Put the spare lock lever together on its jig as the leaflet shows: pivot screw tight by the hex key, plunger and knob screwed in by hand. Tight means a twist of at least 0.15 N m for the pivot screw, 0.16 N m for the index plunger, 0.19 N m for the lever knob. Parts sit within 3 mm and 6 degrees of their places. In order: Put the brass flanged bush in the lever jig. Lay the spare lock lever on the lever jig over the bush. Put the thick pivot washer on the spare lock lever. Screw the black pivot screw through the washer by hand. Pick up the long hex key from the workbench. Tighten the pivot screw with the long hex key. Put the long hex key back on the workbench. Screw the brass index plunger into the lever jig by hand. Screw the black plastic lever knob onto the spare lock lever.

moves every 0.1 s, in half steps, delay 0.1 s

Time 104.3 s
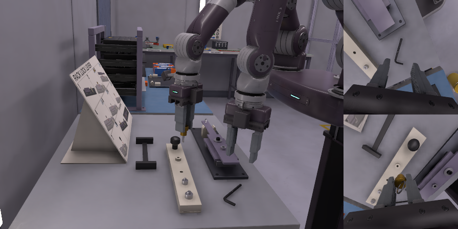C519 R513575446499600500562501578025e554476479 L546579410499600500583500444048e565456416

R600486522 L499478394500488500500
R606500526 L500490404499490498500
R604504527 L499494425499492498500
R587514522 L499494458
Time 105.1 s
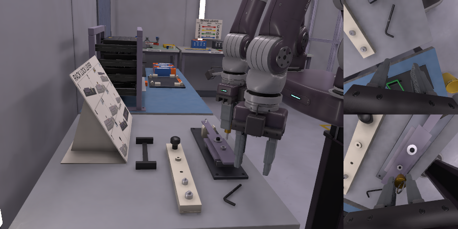C519 R544576452500600500562500578025e572462483 L545574387500600501588500452048e572454401

hold
hold
hold
hold
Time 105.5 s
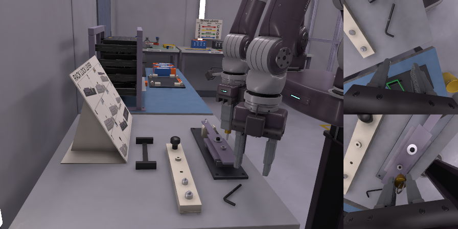C519 R544576452500600500562500578025e572462482 L545575387500600500588500452048e572454401

R494518505
R489536510
R493534508
R498518505
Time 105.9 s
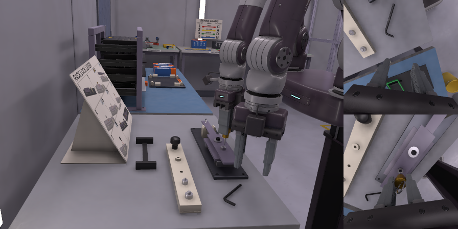C519 R542581453501600500562499578025e570465481 L545575387500600500588500452048e572454401

R502508504
R504506503
hold
hold
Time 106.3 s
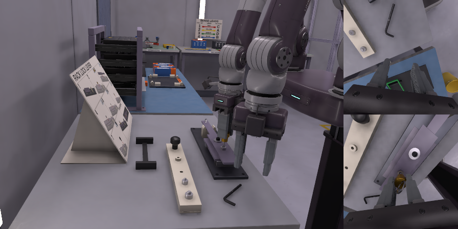C519 R542583453500600500562500578025e568467480 L545574387500600500588500452048e572454401

hold
R501498502
hold
R501506502
R501512502
R501514502
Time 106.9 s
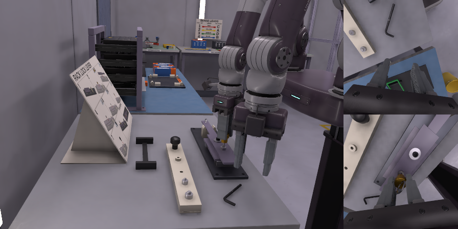C519 R542584453500600500562500578025e568468480 L545575387500600500588500452048e572454401

R502514504
R502512504
R503508501498508501500
R503504501500546500500
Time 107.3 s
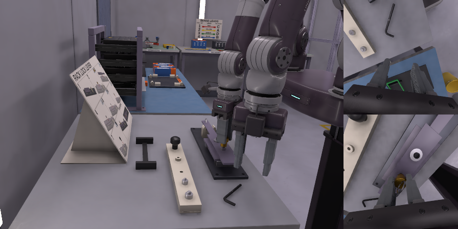C519 R542587453500600500563500578025e567470479 L545575387500600500588500452048e572454401

R502502504500588500500
R502502504500608500500
R502502504501612502500
R502502504501614502500
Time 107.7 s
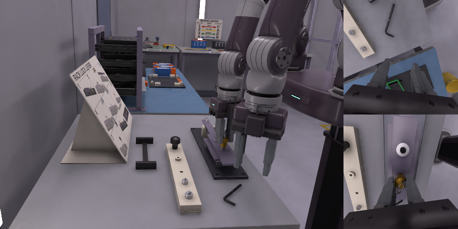C519 R542587453500600500596500527025e567470479 L545575387500600500588500452048e572454401

R502502504500614500500
R502502504499614498500
R502502504499614498500
R502502504500614500500
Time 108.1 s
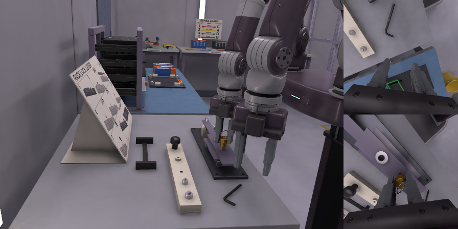C519 R542587453499600500579500439025e567470479 L545575387500600500588500452048e572454401

R502502504500614500500
R502502504499614498500
R502502504499614498500
R502502504500614500500
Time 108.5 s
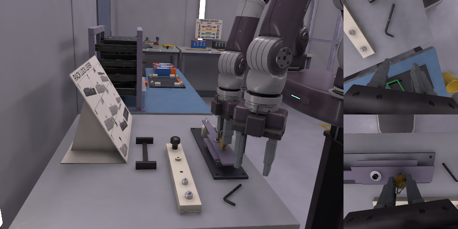C519 R542587453500600500519500402025e567470479 L545575387500600500588500452048e572454401

R502502504500614500500
R502502504500614500500
R502502504500614500500
R502502504498614501500
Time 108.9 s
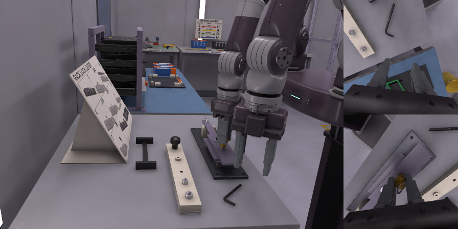C519 R542587453500600501440500420025e567470479 L545575387500600500588500452048e572454401

R503502505498614501500
R503500505500614500500
R503500505500614500500
R503502505502614499500
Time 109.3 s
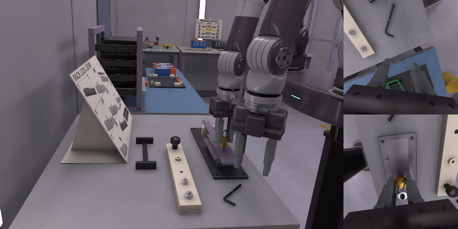C519 R542587453500600500400500490025e566470479 L545575387500600500588500452048e572454401

R503502505502606499500
R504502505500568500500
hold
hold
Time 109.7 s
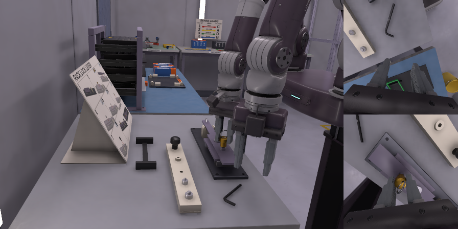C519 R542587453499600499413500549025e567470479 L545575387500600500588500452048e572454401

hold
R502502504502500499515
hold
hold
hold
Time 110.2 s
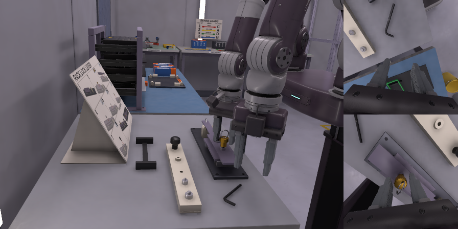C519 R542588453500600500413499549040e566470478 L545575387500600500588500452048e572454401

R504498503500476500500
R504498503499432498500 L503498501
R503498501499398498500
R501498502497388499500
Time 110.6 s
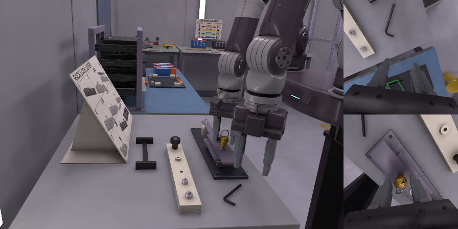C519 R542588454500600500402500519040e566470478 L545574386500600500588500452048e572454401

R501498502498386501500
R501498502500386500500
R501498502500388500500
R501498502499388498500
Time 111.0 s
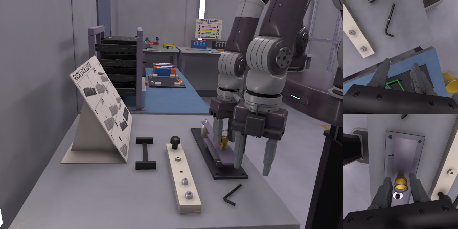C519 R542588453500600500414500448040e567470478 L545575386500600500588500452048e572454401

R502498504499388498500
R501498502499386498500
R503498501500386500500
R503498501498388501500
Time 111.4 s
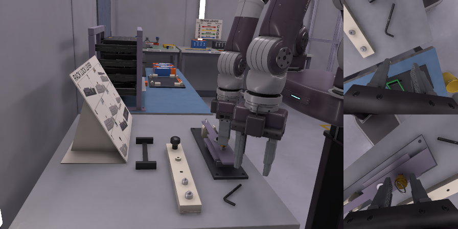C519 R542588453500600500481500402040e566470479 L545575386500600500588500452048e572454401

R504498503499388498500
R502498504499388498500
R501498502500386500500
R501500502500386500500
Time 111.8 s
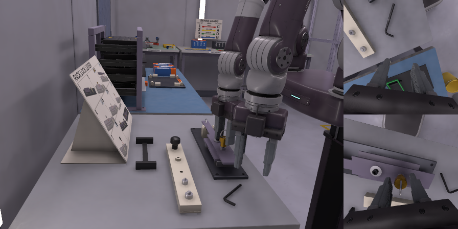C519 R542587453500600500567500426040e566470479 L545575386500600500588500452048e572454401

R501498502500386500500
R501498502497388499500
R501498502497388499500
R502498504500388500500
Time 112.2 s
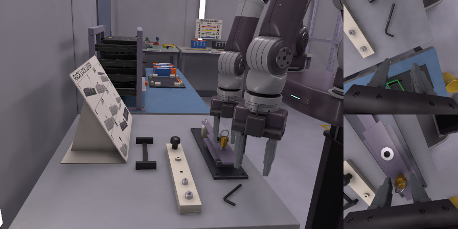C519 R542587453500600500599500490040e566470479 L545575386500600500588500452048e572454401

R502498504500386500500
R503498501500386500500
R503498501498388501500
R501498502498388501500
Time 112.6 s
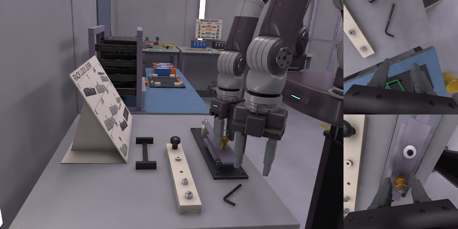C519 R542587453500600500574500567040e566470479 L545575386500600500588500452048e572454401

R502498504500388500500
R501498502500386500500
R501500502499386498500
R501500502499388498500
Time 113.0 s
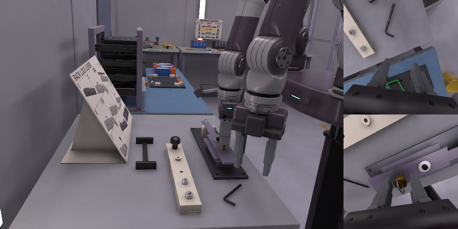C519 R542587453500600500501500600040e567470478 L545575386500600500588500452048e572454401

R501498502498412501500
R504498503498456501500
R504498503
hold
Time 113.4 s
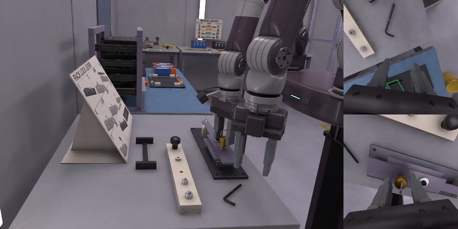C519 R542587453500600500443500582040e567470479 L545575386500600500588500452048e572454401

R501498502500502500460
hold
R501498502500500500500
hold
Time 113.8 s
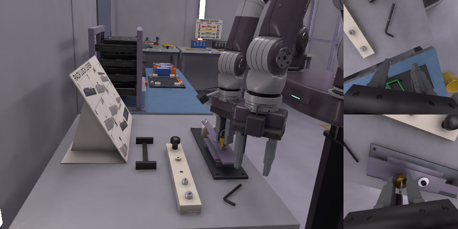C519 R542587453500600500443500582026e567470479 L545575386500600500588500452048e572454401

R501498502500524500500
R501498502500570500500
R501498502501602502500
R501498502501612502500
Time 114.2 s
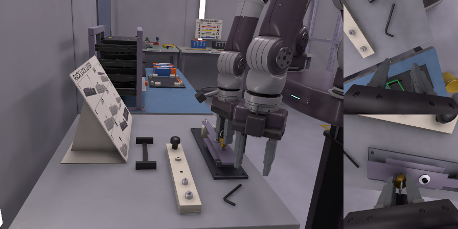C519 R542587453500600500463500593025e566470479 L545575386500600500588500452048e572454401

R501498502501612502500
R502498504501612502500
R502498504501612502500
R502498504502614499500
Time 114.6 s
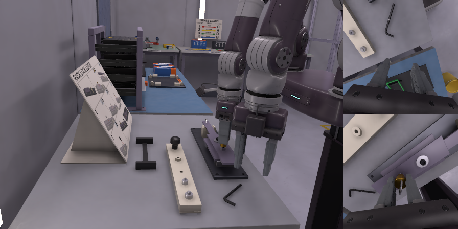C519 R542587453500600500543501590025e566470479 L545575386500600500588500452048e572454401

R504500503502614499500
R504498503502614499500
R504498503500612500500
R501498502500612500500
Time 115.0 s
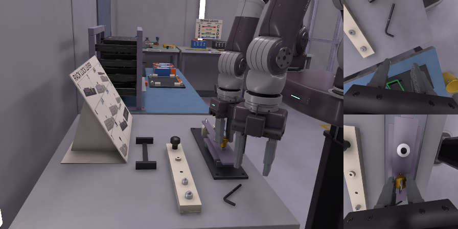C519 R542587453500600500596500528025e567470478 L545575386500600500588500452048e572454401

R501498502500614500500
R501498502500614500500
R501500502500614500500
R503500501502614499500
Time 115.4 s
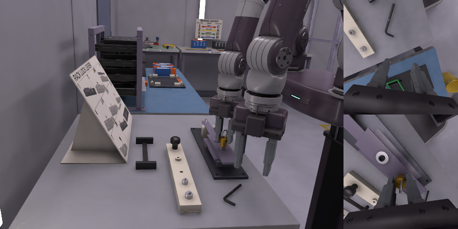C519 R542587453500600500586500448025e566470479 L545575386500600500588500452048e572454401

R504498503500612500500
R504498503500612500500
R502498504500614500500
R501498502500614500500
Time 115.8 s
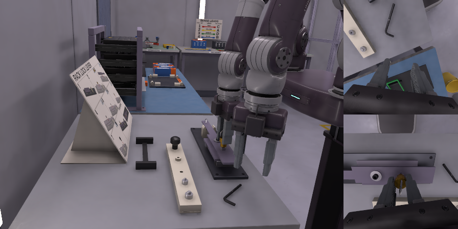C519 R542588453500600500520500402025e566470478 L545575386500600500588500452048e572454401

R501498502500614500500
R503498501501612502500
R503498501501612502500
R504498503500614500500
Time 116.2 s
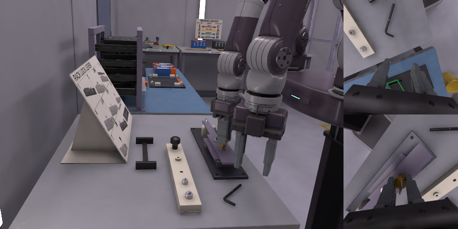C519 R542588453500600500441500420025e566470478 L545575386500600500588500452048e572454401

R501498502500614500500
R501498502500614500500
R501498502501612502500
R502498504501614502500
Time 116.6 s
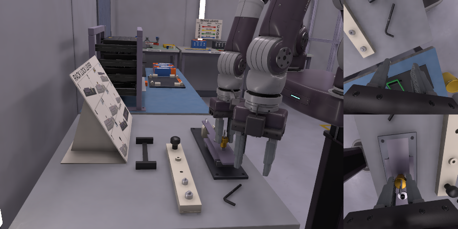C519 R542588453500600500400500490025e566470478 L545575386500600500588500452048e572454401

R504498503500588500500
R503498501500544500500
hold
hold
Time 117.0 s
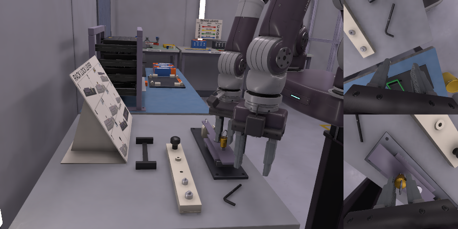C519 R542588453500600500413500549025e566470478 L545575386500600500588500452048e572454401

hold
R501498502500500500515
hold
hold
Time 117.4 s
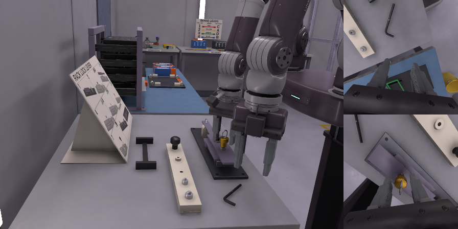C519 R542588453499600500413499549040e566470478 L545575386500600500588500452048e572454401

hold
R502500504499476498500
R502498504499432498500
R503498501500398500500
R503498501500388500500
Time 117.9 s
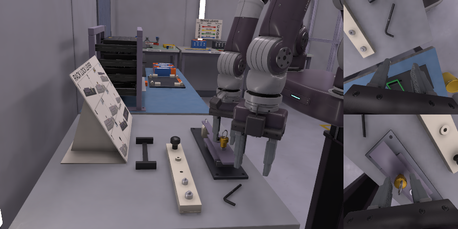C519 R542588453500600500404500529040e566470478 L545575386500600500588500452048e572454401

R502498504499386498500
R502498504497386499500
R501498502497388499500
R501500502500388500500
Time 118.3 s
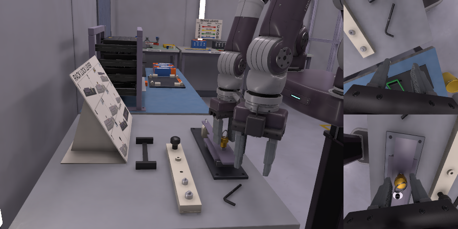C519 R542588453500600500414500448040e566470478 L545575386500600500588500452048e572454401

R501500502500386500500
R503498501500386500500
R503498501499388498500
R502498504499388498500
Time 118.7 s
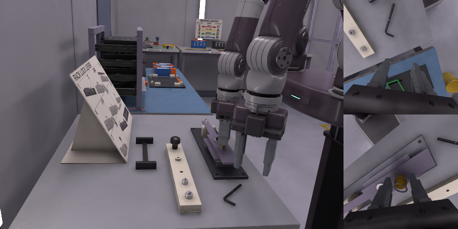C519 R542588453500600500481500402040e566470478 L545575386500600500588500452048e572454401

R502498504500386500500
R501498502498386501500
R501498502499388498500
R502498504499388498500
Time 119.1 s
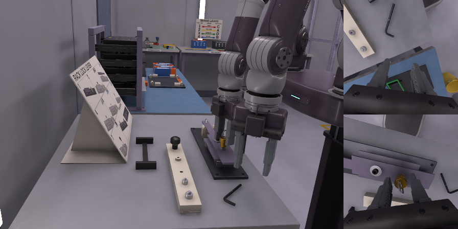C519 R542588453500600500560500420040e566470478 L545575386500600500588500452048e572454401

R501500502500388500500
R501500502498388501500
R503498501500386500500
R504498503500386500500
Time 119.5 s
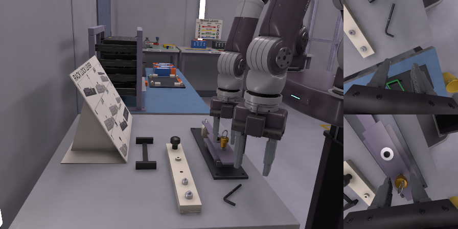C519 R542588453500600500599500490040e566470478 L545575386500600500588500452048e572454401

R501498502500386500500
R501498502497388499500
R501498502497388499500
R502498504500388500500
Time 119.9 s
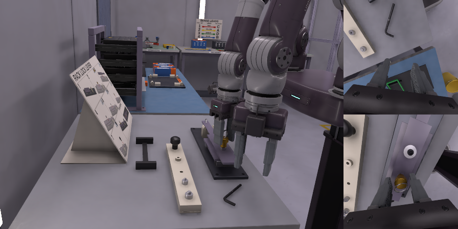C519 R542588453500600500567500574040e566470478 L545575386500600500588500452048e572454401

R502498504500386500500
R503498501498386501500
R501498502498388501500
R501498502500388500500
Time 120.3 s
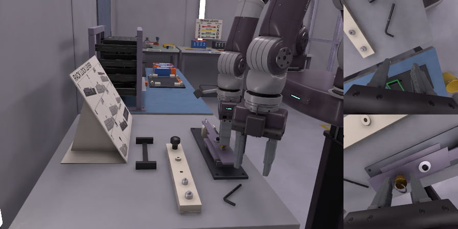C519 R542588453500600500500500600040e566470478 L545575386500600500588500452048e572454401

R501500502499412498500
R501500502499456498500
hold
hold
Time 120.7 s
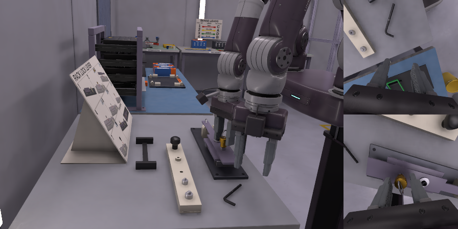C519 R542588453500600500443500582040e566470478 L545575386500600500588500452048e572454401

R504498503498500501460
hold
hold
R501498502
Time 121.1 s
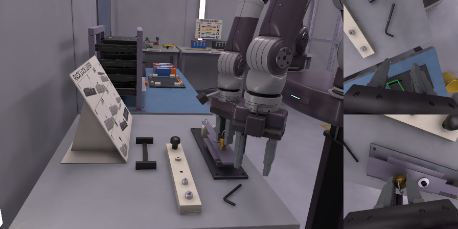C519 R542588453500600500443500582026e566470478 L545575386500600500588500452048e572454401

R501498502500526500500
R501498502501570502500
R501498502501602502500
R501498502500612500500
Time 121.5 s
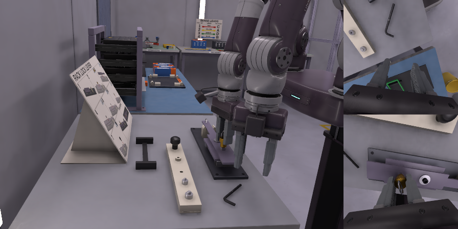C519 R542588453500600500463500593026e566470478 L545575386500600500588500452048e572454401

R501498502502612499500
R502498504503612501500
R502498504503612501500
R502498504501614502500
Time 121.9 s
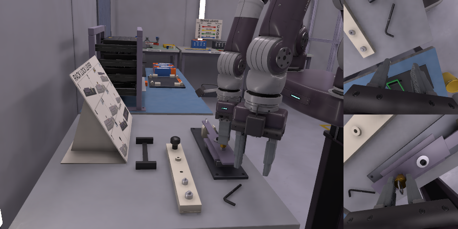C519 R542588453500600500543500590026e566470478 L545575386500600500588500452048e572454401

R504498503502614499500
R504498503502614499500
R501498502500614500500
R501498502500612500500
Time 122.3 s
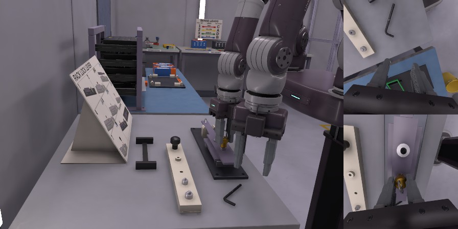C519 R542588453500600500596500528026e566470478 L545575386500600500588500452048e572454401

R502498504500614500500
R504498503502614499500
R504498503502612499500
R503498501500612500500
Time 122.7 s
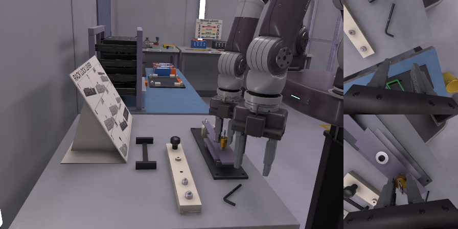C519 R542588453500600500585500448026e566470478 L545575386500600500588500452048e572454401

R501498502500614500500
R501498502500614500500
R501498502500614500500
R503498501501612502500e504504505 Le499500498
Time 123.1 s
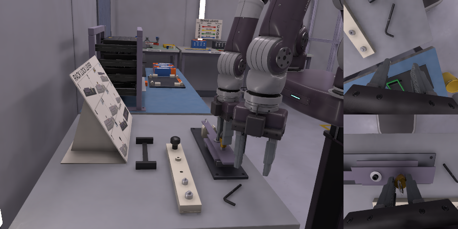C519 R542588453500600500519500402026e566470478 L545575386500600500588500452048e572454401

R503498501501612502500
R503498501501612502500
R502498504500614500500
R502498504500614500500
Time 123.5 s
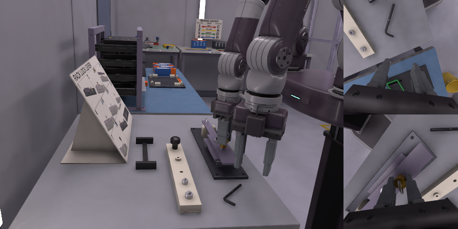C519 R542588453500600500433500426026e567471479 L545575387500600500588500452048e572454401

R502498504501614502500
R502498504501612502500
R502498504500612500500
R501498502502614499500
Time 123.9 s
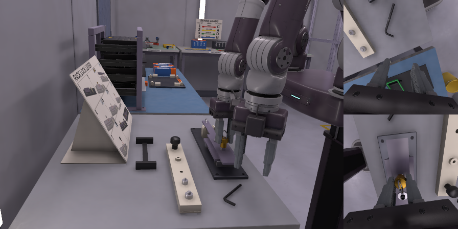C519 R542588453500600500401500490026e567471479 L545575386500600500588500452048e572454401

R503498501503588501500
R503498501501544502500
hold
hold
